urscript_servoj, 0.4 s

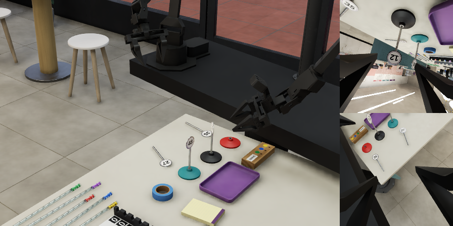R joints 20 -14 128 37 48 112, 339 -269 977, 18 54 -82, 93 -37 -4, 66. L joints 62 14 136 -148 33 162, 325 101 880, 65 -59 -48, 67 74 0, 66. Camera 1438 1000 1675, -60 -64 -47, -73 68 1
servoj([0.3572, -0.2484, 2.2376, 0.6400, 0.8463, 1.9558]) # right
rq_move(0) # right
servoj([1.0809, 0.2426, 2.3662, -2.5755, 0.5844, 2.8247]) # left
rq_move(1) # left

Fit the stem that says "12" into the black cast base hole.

servoj([1.1007, 0.1535, 2.4221, -2.5074, 0.5597, 2.7738]) # left
